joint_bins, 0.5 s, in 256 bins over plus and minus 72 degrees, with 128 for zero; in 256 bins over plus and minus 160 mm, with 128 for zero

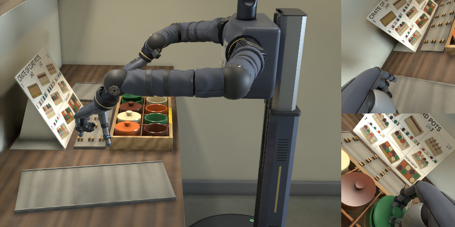R joints 72 49 -78 129 45 -81 68, 475 -130 104, 1 0 -100, 98 19 1, 14, tips 15 31 124, 24 60 125, 6 60 126, -10 42 56, -22 41 51. L joints 113 78 -116 87 114 -54 -34, 542 452 151, 0 0 -100, -83 56 0, 66, tips 15 9 124, 15 -102 125, 6 -44 74, -10 -40 66, -21 -39 60. Torso joints 657. Base. Camera 327 1789 762, -1 -93 -37, -100 0 2

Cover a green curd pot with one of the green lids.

126 127 127 128 125 128 129 2 128 128 128 128 128 128 128 128 128 128 128 128 128 128 128 128 128 128 128 128 128 128 177 128 128 128 128 128 128 128 128 128 128 128 128 128 128 128 128 128 128 128
